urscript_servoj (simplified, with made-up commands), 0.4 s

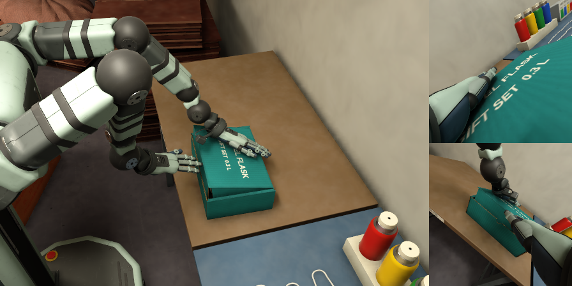R joints 123 -3 33 132 26 46 28, 395 -20 852, 0 30 -95, 100 4 1, 27, tips 47 87 63, 23 120 81, 3 133 80, -15 121 82. L joints 102 -12 -2 73 -23 20 6, 620 8 795, 7 -39 -92, -95 24 -17, 25, tips 47 -87 63, 23 -120 81, 4 -129 86, -15 -123 81. Torso joints 716. Base. Camera 336 -740 1673, 19 68 -71, 97 -25 1
right: servoj([2.1513, -0.0567, 0.5845, 2.3106, 0.4618, 0.7951, 0.4922])
right: rq_move(170)
right: set_thumb([0.047, 0.087, 0.063])
right: set_index([0.023, 0.120, 0.081])
right: set_middle([0.003, 0.133, 0.080])
right: set_ring([-0.015, 0.121, 0.082])
left: servoj([1.7734, -0.2062, -0.0312, 1.2727, -0.4011, 0.3404, 0.1080])
left: rq_move(176)
left: set_thumb([0.047, -0.087, 0.063])
left: set_index([0.023, -0.120, 0.081])
left: set_middle([0.004, -0.129, 0.086])
left: set_ring([-0.015, -0.123, 0.081])
set_torso([0.716])
set_base([0.000, 0.000, 0.0000])

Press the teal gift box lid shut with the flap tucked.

right: servoj([2.2448, 0.3139, 0.4521, 2.2750, 0.1452, 0.5082, -0.0349])
right: rq_move(176)
right: set_thumb([0.047, 0.087, 0.062])
right: set_middle([0.004, 0.129, 0.085])
right: set_ring([-0.014, 0.122, 0.082])
left: servoj([1.7411, -0.1995, -0.0336, 1.2660, -0.4166, 0.3985, 0.0822])
left: set_index([0.022, -0.121, 0.081])
left: set_middle([0.004, -0.129, 0.085])
left: set_ring([-0.015, -0.118, 0.085])
set_base([0.000, 0.000, -0.0003])
